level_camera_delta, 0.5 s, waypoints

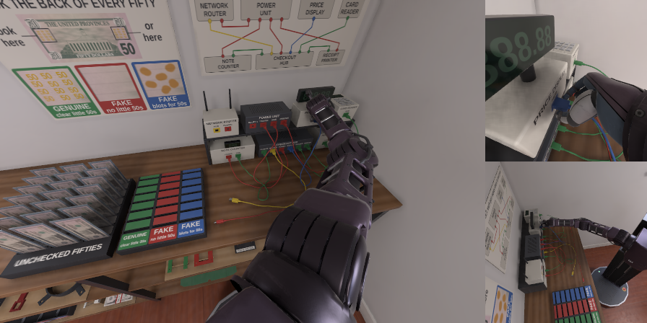R 345 405 683, -10 81 58, 98 0 17, 14, tips 11 22 104, 13 59 105, 6 38 53, -9 36 47, -19 35 43. Base. Head -52 45. Camera 622, 0 71 71, 100 0 0

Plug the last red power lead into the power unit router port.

R507470462491476484504t501497501i499502500m499499509r500497508l501497505 B500500499 E501500
